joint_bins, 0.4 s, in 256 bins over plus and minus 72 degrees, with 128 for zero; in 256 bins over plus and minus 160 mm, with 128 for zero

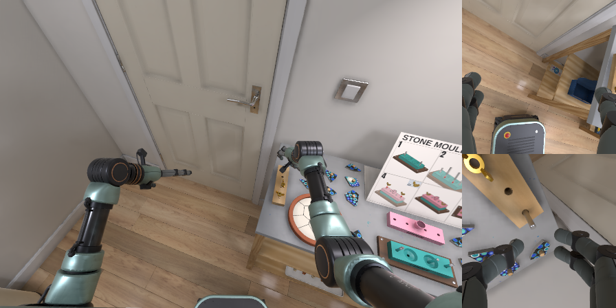R joints 23 0 68 0 -62 -46, 660 -236 89, 50 0 -87, 61 72 35, 35, tips 0 -26 146, 12 26 147, -12 25 147. L joints 0 16 112 35 -81 105, 513 222 181, 45 -34 -83, 2 -92 39, 126, tips 0 75 145, 12 -74 147, -12 -74 147. Torso joints 847. Base. Camera 129 1 802, 62 1 -78, 1 -100 0

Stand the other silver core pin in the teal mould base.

128 128 128 128 128 128 70 128 128 128 128 128 128 128 128 128 128 128 128 128 128 128 255 128 128 128 128 128 128 128 128 128 128 128 128 128
